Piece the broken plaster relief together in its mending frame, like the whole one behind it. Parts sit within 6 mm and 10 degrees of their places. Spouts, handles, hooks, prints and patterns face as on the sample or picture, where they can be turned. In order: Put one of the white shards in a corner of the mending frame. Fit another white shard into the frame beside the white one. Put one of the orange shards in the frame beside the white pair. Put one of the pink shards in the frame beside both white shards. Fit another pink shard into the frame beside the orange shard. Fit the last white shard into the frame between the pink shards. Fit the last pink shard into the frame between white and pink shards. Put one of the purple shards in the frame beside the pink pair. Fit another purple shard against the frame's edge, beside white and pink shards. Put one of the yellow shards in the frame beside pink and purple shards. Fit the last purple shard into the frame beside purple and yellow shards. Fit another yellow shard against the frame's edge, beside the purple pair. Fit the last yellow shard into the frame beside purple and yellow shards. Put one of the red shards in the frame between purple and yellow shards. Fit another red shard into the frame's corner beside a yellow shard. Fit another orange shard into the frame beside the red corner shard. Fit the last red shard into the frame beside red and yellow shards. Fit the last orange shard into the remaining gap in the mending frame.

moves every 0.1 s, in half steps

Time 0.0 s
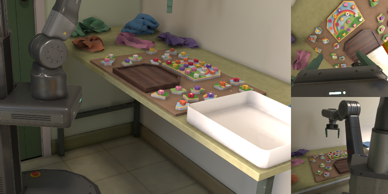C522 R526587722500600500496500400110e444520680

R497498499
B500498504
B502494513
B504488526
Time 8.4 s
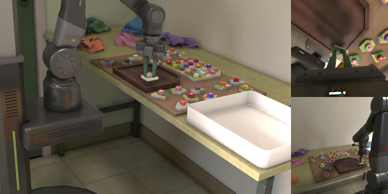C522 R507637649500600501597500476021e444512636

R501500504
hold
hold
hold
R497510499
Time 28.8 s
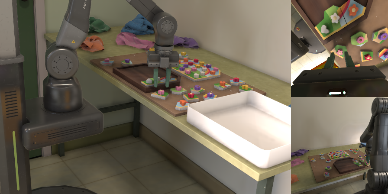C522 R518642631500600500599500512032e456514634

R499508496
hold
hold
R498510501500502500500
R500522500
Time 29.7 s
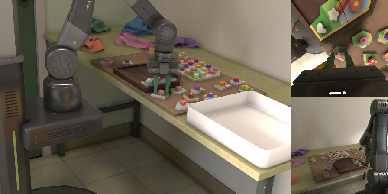C522 R518647630500600500599500511032e461516635

hold
hold
hold
hold
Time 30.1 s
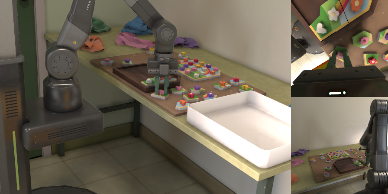C522 R518648630500600500599500511022e462516635

hold
hold
R498472501499502498500
R496446506499506498500
R484434522500516500500
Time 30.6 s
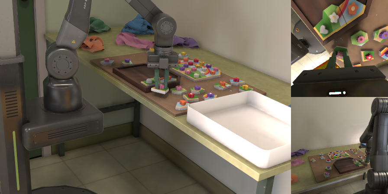C522 R518642631500600500600500509022e456514634

R472440545501526502500
R456460571500534500500
R441480591500538500500
R437496598503538501500
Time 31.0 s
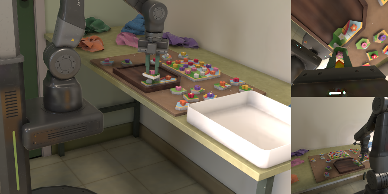C522 R507633647500600499598499482022e442511634

R442506592503536501500
R455518569503528501500
R470524545503518501500
R486518521501510502500
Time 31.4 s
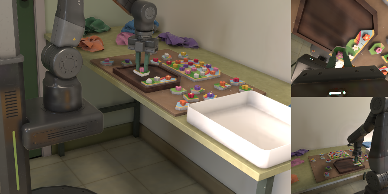C522 R499636660500600500594500465022e440511637

R496508506500504500500
hold
R500498500
R500500500
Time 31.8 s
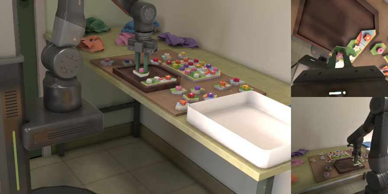C522 R499637661500600500593500463022e440511637

R500510500
R500522500
R500524500
R499520498
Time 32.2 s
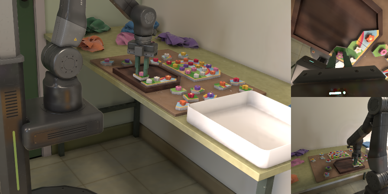C522 R499642661500600500593500463022e443512639

R499514496
R498512494
R499508496
R499506498500500500510
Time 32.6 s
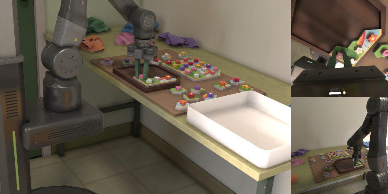C522 R499644660500600500593500463022e445512641

hold
hold
hold
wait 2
R499480503
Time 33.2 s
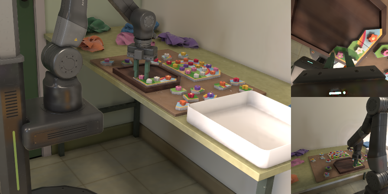C522 R499644660500600500593500463032e446512641

R494462508500498500500
R480460530500494500500
R463470554500490500500
R449484577500486500500
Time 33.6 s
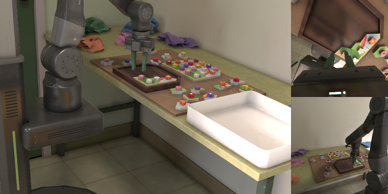C522 R495637666500600500594500467032e438511638

R440494589500484500500
R436498596500482500500
R436500596503482501500
R436502596503482501500
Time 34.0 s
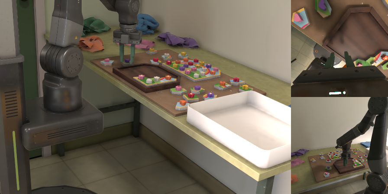C522 R482636686500600500598500479032e435511641

R436500596501482502500
R435500597501482502500
R436502596503484501500
R439508591502484499500
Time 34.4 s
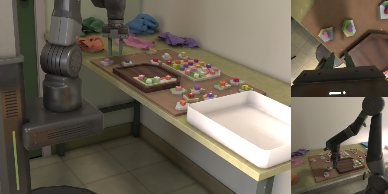C522 R468636707500600500600500492032e434513651

R446516580500484500500
R462528558501488502500
R479534534503492501500
R492524513
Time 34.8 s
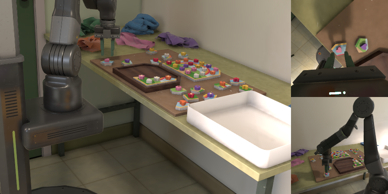C522 R459641720500600500600500501032e432516662

hold
hold
hold
hold
hold
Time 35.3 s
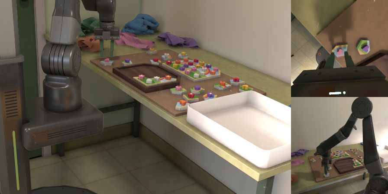C522 R459643720500600500600500502032e432516663

hold
R501500497
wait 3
R499510498
R499522498
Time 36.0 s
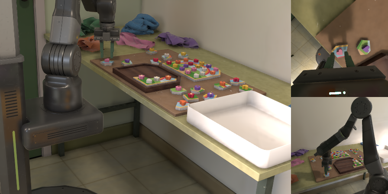C522 R459644720500600500600500502032e433516664

R499522498
R499516498498500501480
R501510497
R501506497
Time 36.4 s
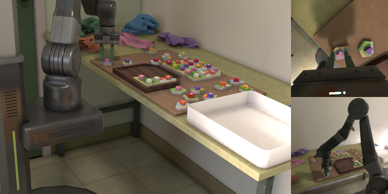C522 R459648720500600499600500502022e433518667

R499502498
hold
hold
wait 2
R501476497502504499500
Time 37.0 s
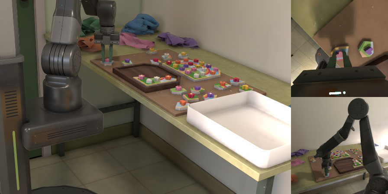C522 R459647720500600499600500501021e433518667

R504450494500512500500
R520436485501526502500
R539440473501540502500
R564458456500552500500
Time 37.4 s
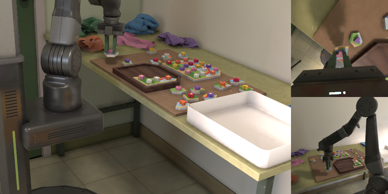C522 R465635716499600500598501478021e433514657

R583476444499560498500
R595490438499564498500
R599496435500566500500
R600500432498566501500
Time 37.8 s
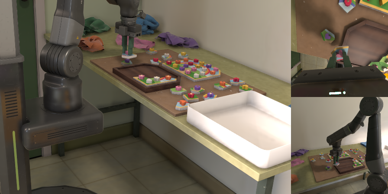C522 R485633703499600501577501436021e438513651

R600502432497566499500
R599500435499568498500
R599500435499568498500
R599500435497566499500
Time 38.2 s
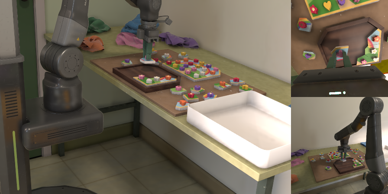C522 R506633689499600500536501407021e447514650

R599500436497564499500
R595504438499564498500
R588508442499560498500
R566516456497546499500
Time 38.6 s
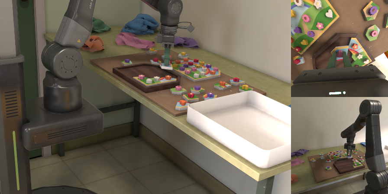C522 R526634676499600500491500400021e458517650

R541522472498530501500
R519516488500514500500
R505506496
hold
